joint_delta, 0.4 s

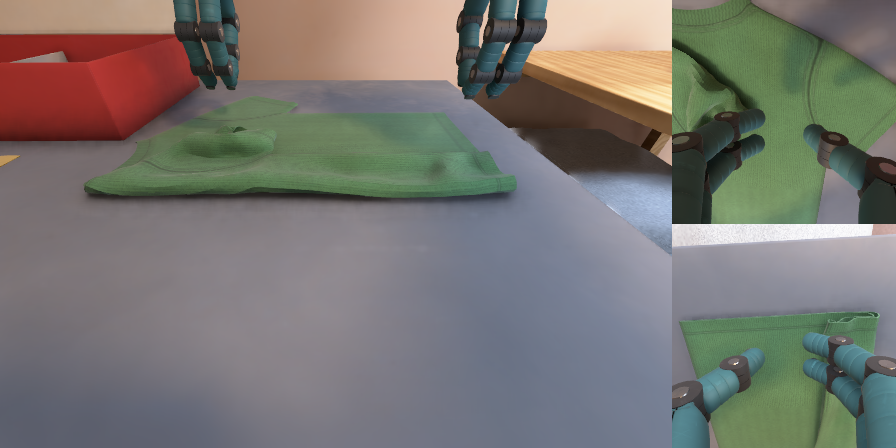R joints 135 57 -117 100 -66 62 58, 510 -141 878, -1 0 -100, -100 0 1, 30, tips 0 -24 146, 12 23 147, -12 23 147. L joints 137 47 -125 84 -55 60 46, 568 130 873, 0 1 -100, 100 0 0, 30, tips 0 24 146, 12 -23 147, -12 -23 147. Torso joints 403. Base. Head 0 38. Camera 185 0 942, 79 0 -62, 0 -100 0

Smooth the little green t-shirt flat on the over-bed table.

R488488507465507508480502t500499500i500501500m500501500 L483489509456507515475502t500501500i500500500m500500500 B500500500 E499500
